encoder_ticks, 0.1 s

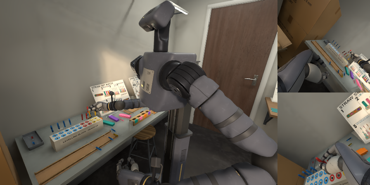R joints -34 9 -1 129 -58 -38 152, 420 -319 194, 96 15 -21, 15 -99 -4, 0, tips 15 37 124, 16 57 126, 7 43 71, -10 40 64, -21 39 57. L joints -39 45 -1 116 127 -41 -21, 281 162 151, -17 -96 -24, -99 16 5, 6, tips 15 -32 125, 15 -62 125, 7 -44 74, -10 -40 66, -21 -39 59. Torso joints 801. Base. Camera 383 577 603, -34 -88 -32, -94 35 1
1660,2148,2042,3516,1384,1617,3775,0,15,37,124,16,57,126,7,43,71,-10,40,64,-21,39,57,1602,2557,2035,3371,3498,1587,1805,6,15,-32,125,15,-62,125,7,-44,74,-10,-40,66,-21,-39,59,801,0,0,2048

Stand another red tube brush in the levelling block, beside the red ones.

1661,2132,2047,3488,1353,1642,3801,0,15,40,124,16,54,125,7,43,71,-10,40,64,-21,40,58,1602,2557,2035,3371,3498,1587,1806,7,15,-32,125,15,-63,125,7,-44,73,-10,-40,66,-21,-39,59,801,0,0,2048
